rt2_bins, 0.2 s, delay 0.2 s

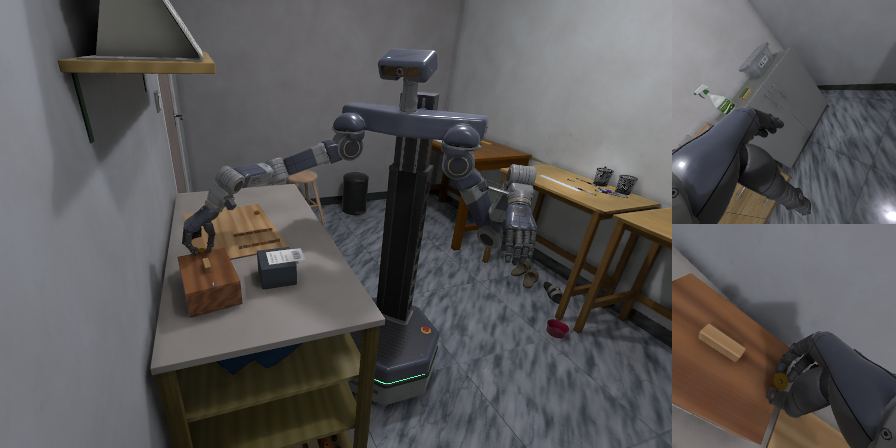R 659 -434 99, 0 0 -100, 82 -57 0, 21, tips 20 27 125, 22 66 126, 0 61 125, -10 42 62, -21 40 56. L 341 419 172, 20 4 -98, -96 -17 -20, 96, tips 15 12 123, 21 -106 124, 4 -106 125, -13 -107 122, -28 -104 102. Base. Camera 1359 373 680, -81 -39 -44, -45 89 3

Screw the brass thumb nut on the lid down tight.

0 128 128 128 128 128 128 213 128 133 127 127 125 127 129 125 127 128 128 128 128 128 128 128 128 128 128 128 128 0 128 128 128 128 128 128 128 128 128 128 128 128 128 128 128 128 128 128
